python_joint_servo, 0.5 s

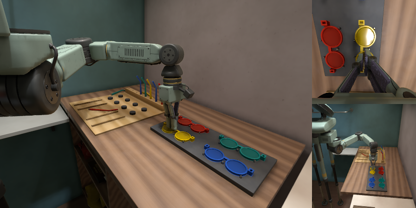R joints -57 97 85 124 79 84 26, 621 -63 843, -1 -12 -99, -100 4 0, 2. Torso joints 619. Base. Camera 207 -403 1135, 64 67 -37, 73 -68 3
arm.servo_j([-1.002, 1.687, 1.491, 2.159, 1.376, 1.468, 0.452])
arm.gripper.move(0.002)
torso.move(0.619)
base.move(0.000, 0.000, 0.000)

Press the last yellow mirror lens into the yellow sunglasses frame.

arm.servo_j([-1.009, 1.664, 1.492, 2.157, 1.378, 1.447, 0.463])
arm.gripper.move(0.000)
